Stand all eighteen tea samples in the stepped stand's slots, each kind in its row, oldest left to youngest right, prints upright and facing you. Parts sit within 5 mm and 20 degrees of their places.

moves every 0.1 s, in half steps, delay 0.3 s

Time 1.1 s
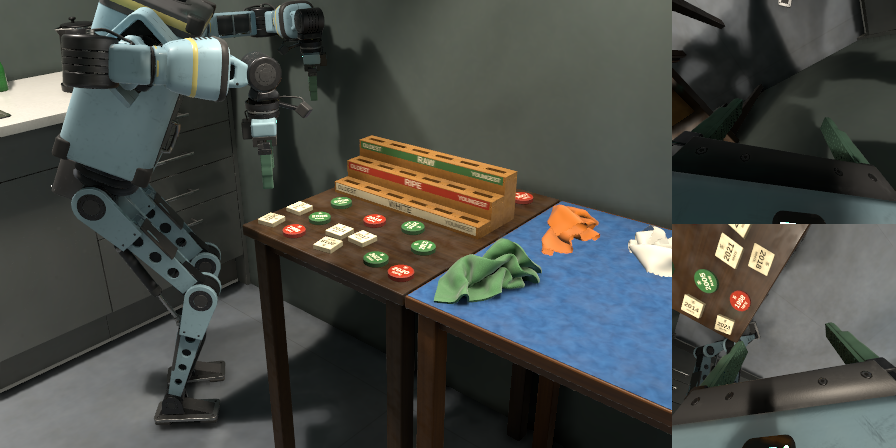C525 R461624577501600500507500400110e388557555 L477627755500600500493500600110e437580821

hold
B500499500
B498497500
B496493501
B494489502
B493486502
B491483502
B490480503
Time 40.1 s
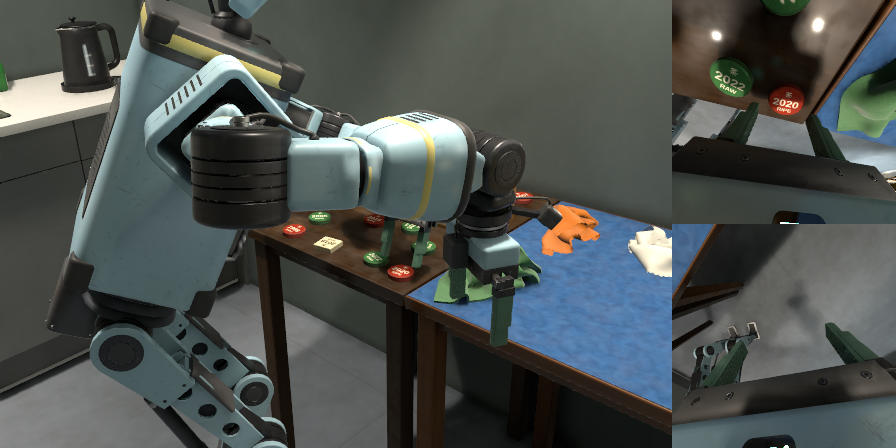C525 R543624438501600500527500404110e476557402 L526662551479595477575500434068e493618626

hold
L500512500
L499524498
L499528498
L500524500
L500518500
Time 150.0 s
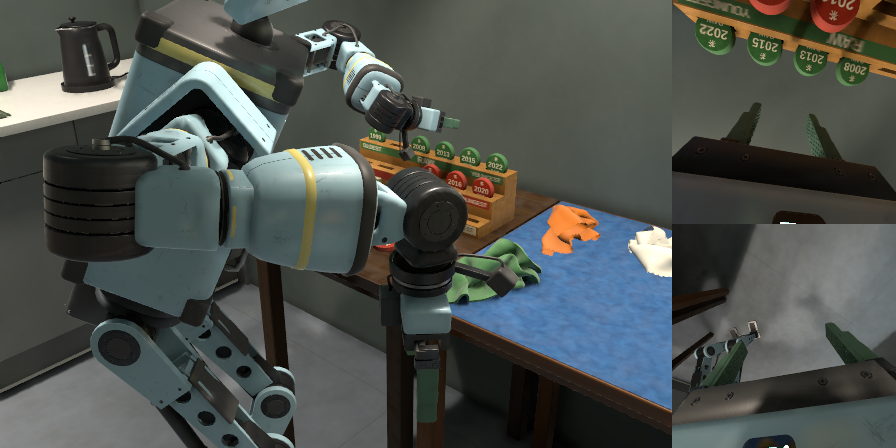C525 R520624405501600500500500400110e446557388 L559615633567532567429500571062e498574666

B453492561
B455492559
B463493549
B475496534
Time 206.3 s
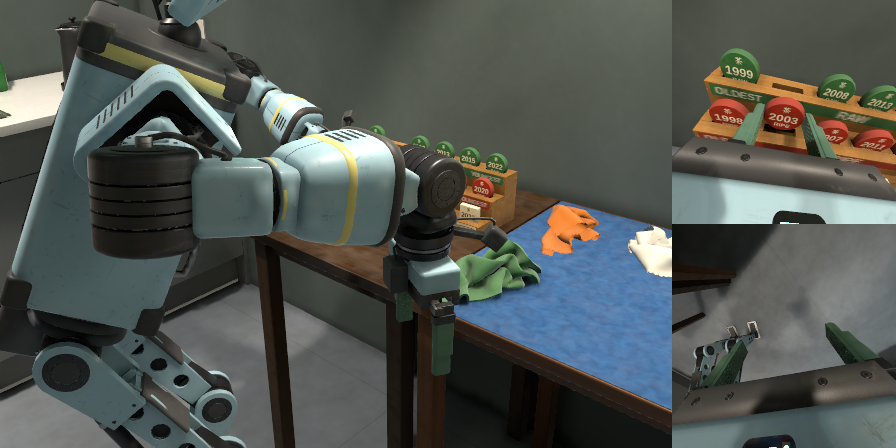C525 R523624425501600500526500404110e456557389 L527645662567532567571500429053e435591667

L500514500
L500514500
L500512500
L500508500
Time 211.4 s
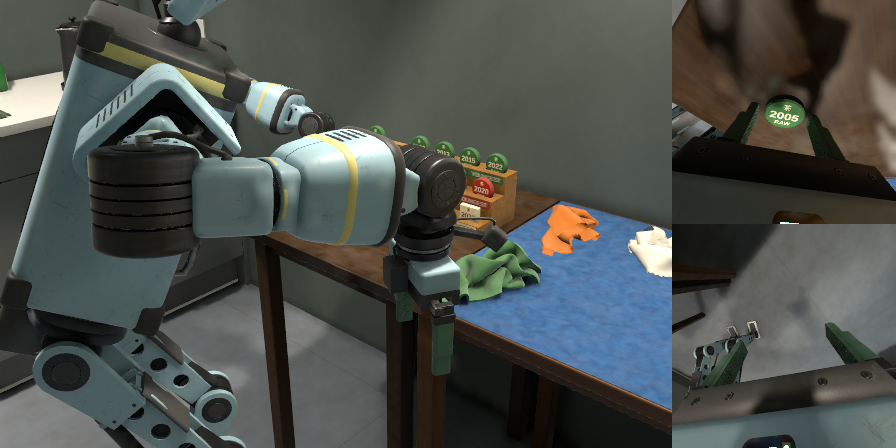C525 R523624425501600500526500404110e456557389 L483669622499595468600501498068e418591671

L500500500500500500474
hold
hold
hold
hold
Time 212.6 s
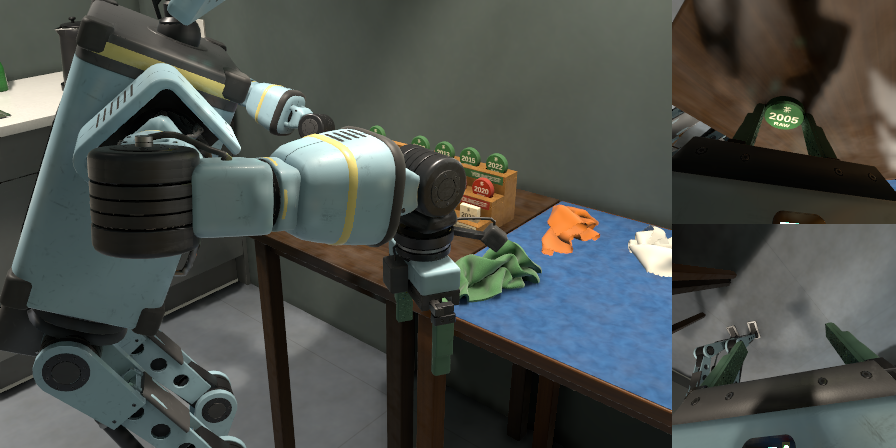C525 R523624425501600500526500404110e456557389 L483670622499595468600501498053e418591671

L542438544529512486500
L551446555541518483500
L554454556548520482500e529480498
L553460554551520479500e531480497
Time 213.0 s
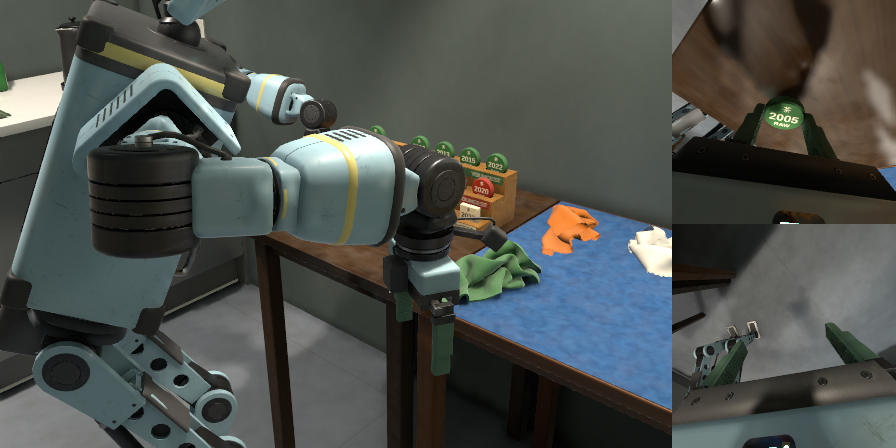C525 R523624425501600500526500404110e456557389 L486660625501596474600498495053e418588672

L551464551553520478500
L547466548551520479500
L547466548550520478500
L546468547550520478500
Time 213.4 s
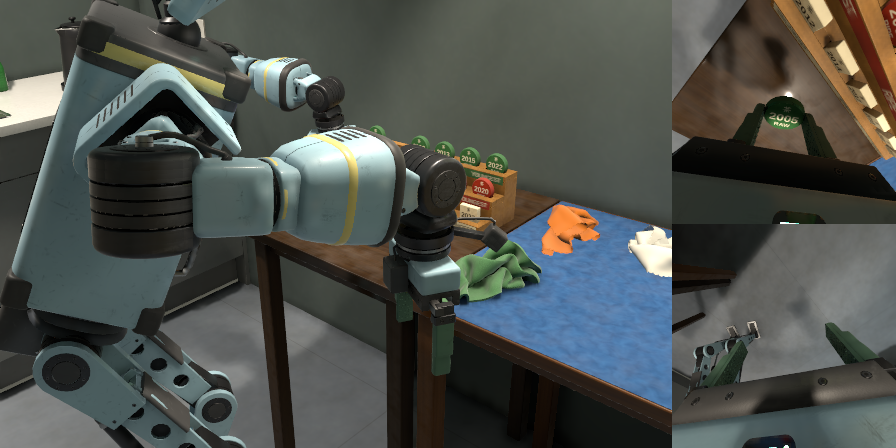C525 R523624425501600500526500404110e456557389 L498650636514599506597488479053e424584671

L548468545553520478500
L548466545553520478500
L551464546551520479500
L553464549550520478500
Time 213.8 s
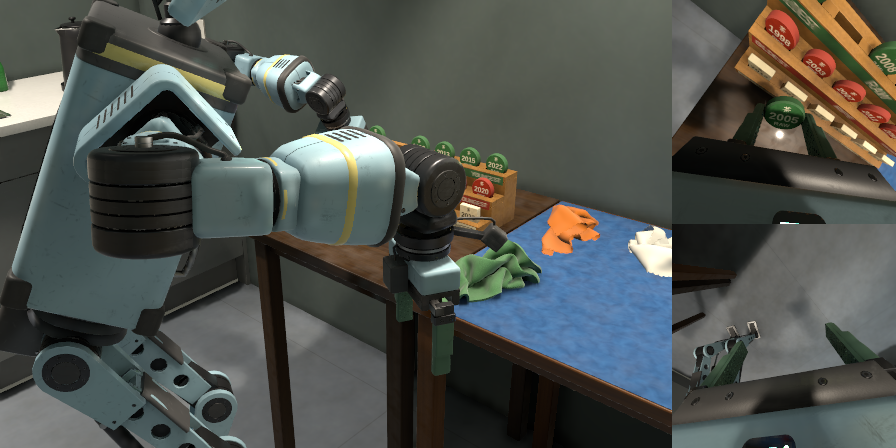C525 R523624425501600500526500404110e456557389 L507644645530589534591484461053e428583670

L558464553550520478500
L561468556548520479500e510502496
L559478552540516484500
L553490547527512487500
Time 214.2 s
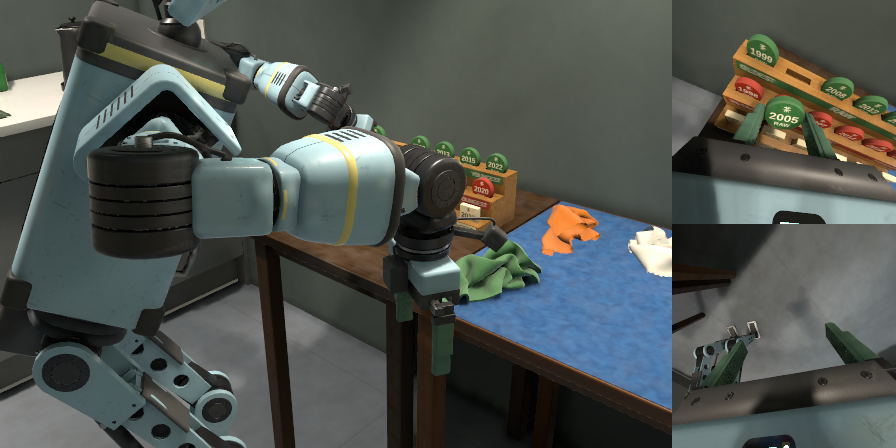C525 R523624425501600500526500404110e456557389 L520635657552561559580489441053e430584669

L539506535515506493500
L521516522506502498500
L509516511502502499500
L503510505
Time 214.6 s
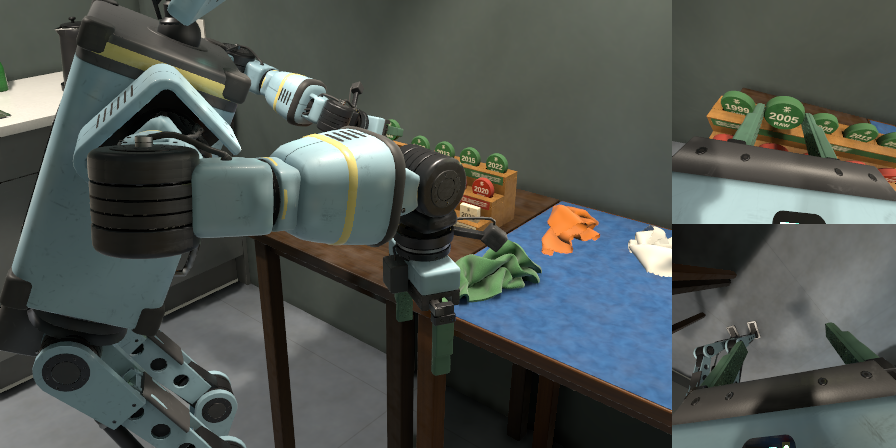C525 R523624425501600500526500404110e456557389 L532630668566535566571498430053e433585668

L501504502500500500500
L501502502
hold
L500500500
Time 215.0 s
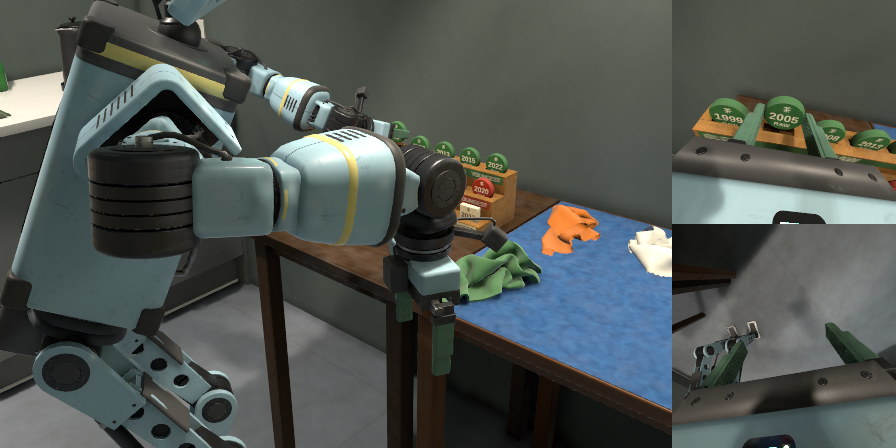C525 R523624425501600500526500404110e456557389 L535633671568532566570499429053e434587668

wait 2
L500506500
L501512502501498497500
L501514502
L502512499
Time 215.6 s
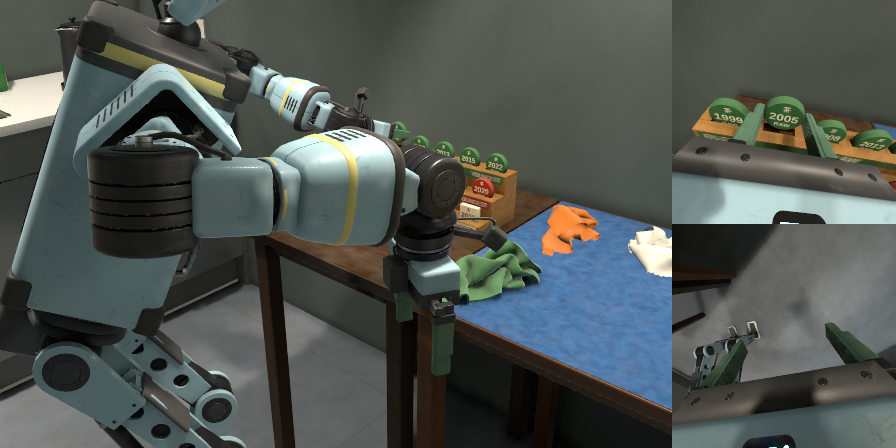C525 R523624425501600500526500404110e456557389 L536633671567532566570500429053e434587668

L499512498
L500514500
L500514500
L500512500
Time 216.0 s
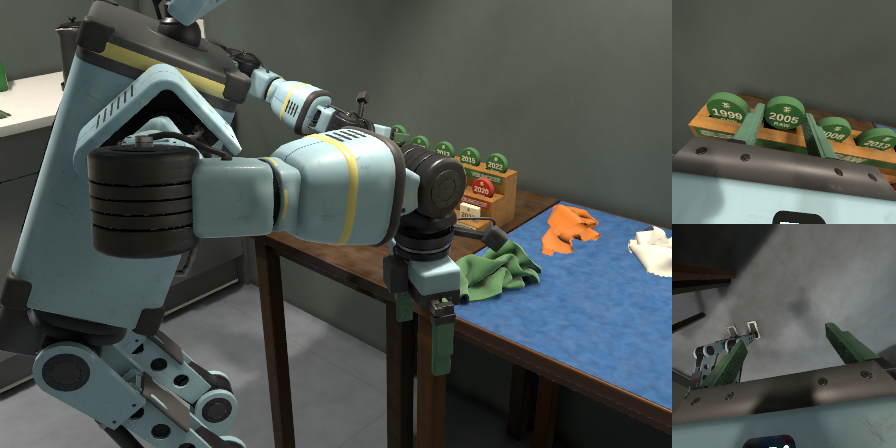C525 R523624425501600500526500404110e456557389 L536636671567531567571499430053e435588667

L500508500
hold
hold
hold
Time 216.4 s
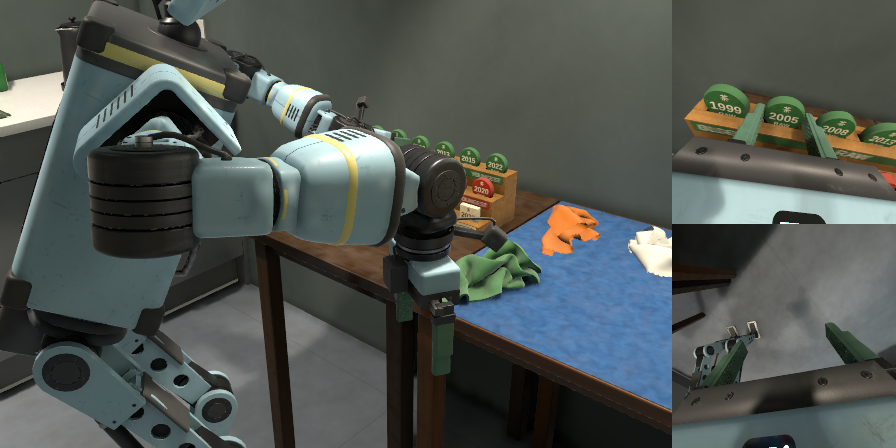C525 R523624425501600500526500404110e456557389 L536638671567531567571499430053e436590667

L500500500500500500510
L500500500500500500509
hold
hold
hold
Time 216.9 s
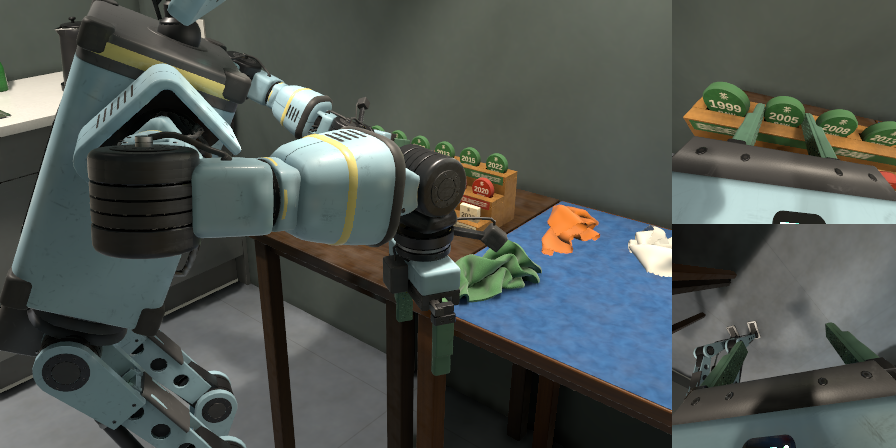C525 R523624425501600500526500404110e456557389 L536639671567531567571499430054e436590667

hold
L493490493
L484480486
L477464479
L472448471500500500518
L468430468e477470512
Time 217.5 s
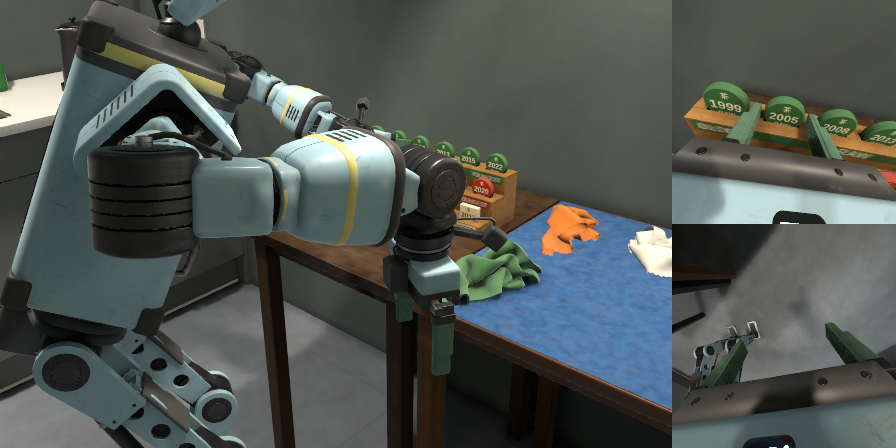C525 R523624425501600500526500404110e456557389 L535638670567531567571499429062e436590667

L467420467e477466512
L472424471e482470509
L478438476e487478506
L483456485e492486503
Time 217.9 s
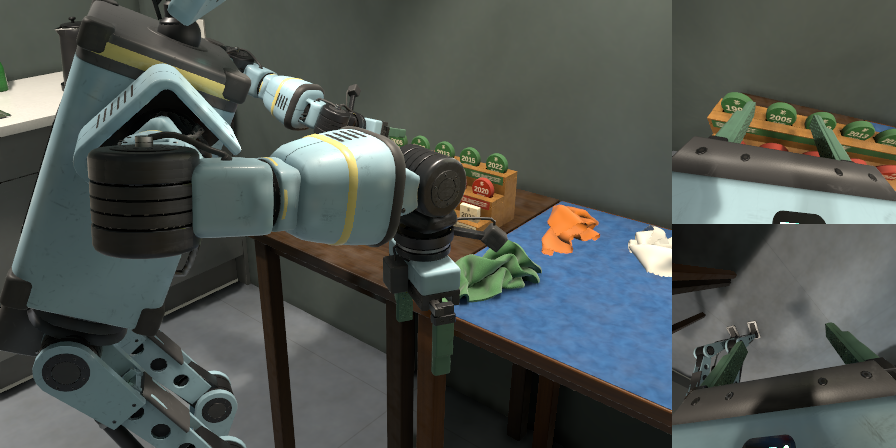C525 R523624425501600500526500404110e456557389 L529627664567531567571499429080e431585669

L488472489e495488503
L493484493
L497492495
hold
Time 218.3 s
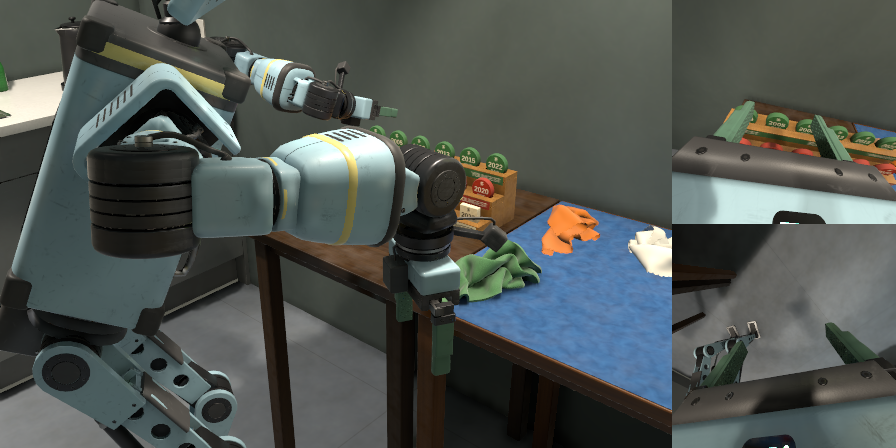C525 R523624425501600500526500404110e456557389 L524614659567531567571499429080e428580670

L500500500
hold
hold
hold
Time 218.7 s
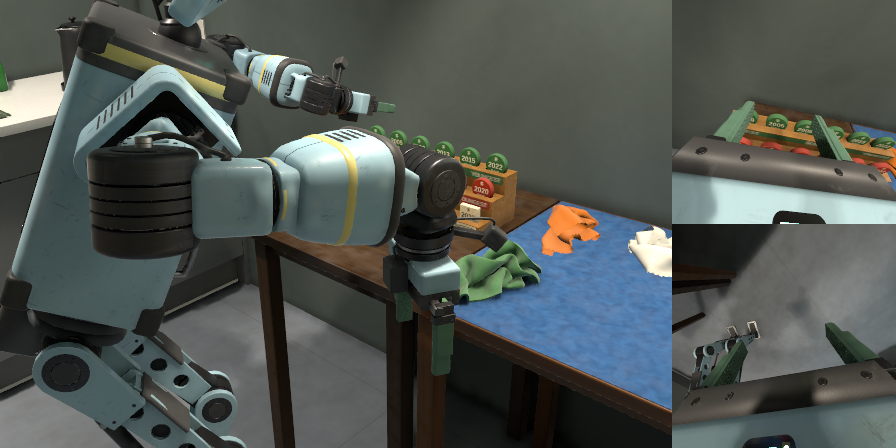C525 R523624425501600500526500404110e456557389 L523611658567531567571499430080e428579671

hold
hold
hold
hold
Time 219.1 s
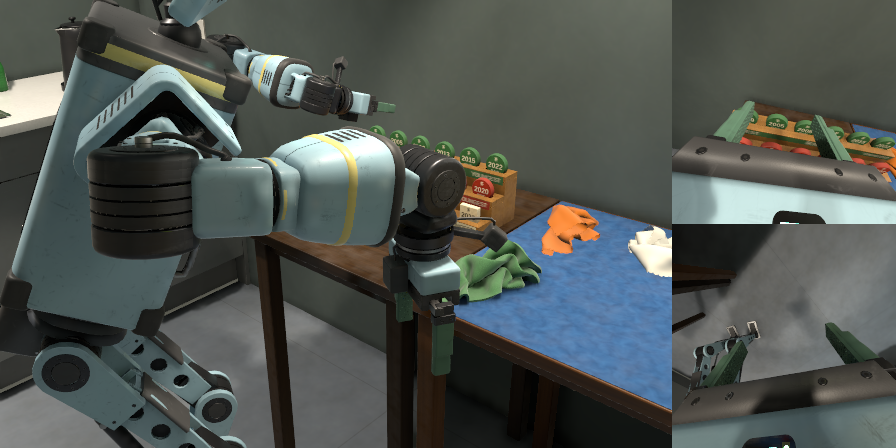C525 R523624425501600500526500404110e456557389 L523611658567531567571499430080e428579671

hold
hold
hold
hold
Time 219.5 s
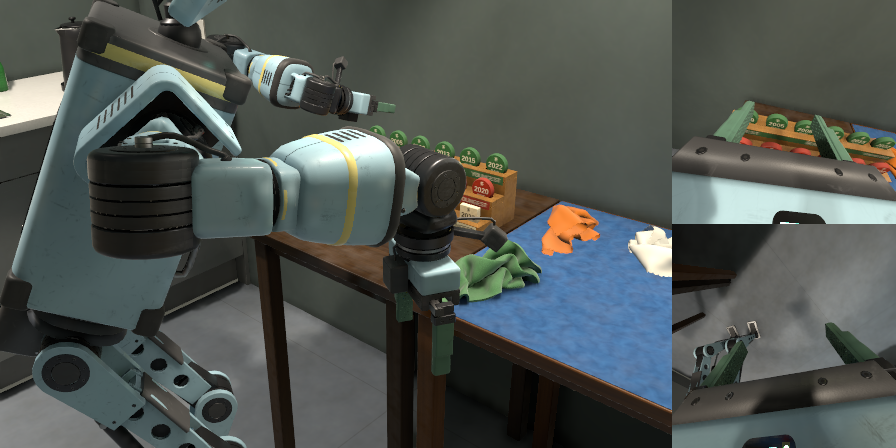C525 R523624425501600500526500404110e456557389 L523611658567531567571499430080e428579671

done
